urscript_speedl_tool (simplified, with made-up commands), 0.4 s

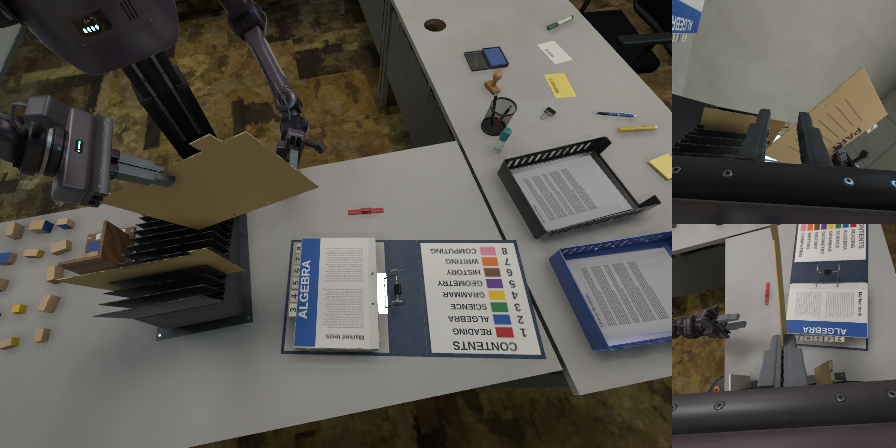R -275 377 279, 62 75 21, 16 15 -98, 1. L -152 673 495, 7 -22 -97, 32 -92 23, 26. Base. Camera 1616, -5 89 46, 100 5 0

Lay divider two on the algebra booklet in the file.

right: speedl(in_tool([0.152, -0.001, 0.010, -0.14, 0.59, 0.32]), a=5)
right: rq_move(255)
left: speedl(in_tool([-0.039, 0.180, -0.078, -0.39, 0.35, -0.21]), a=5)
left: rq_move(194)
set_base([0.000, 0.000, 0.000])
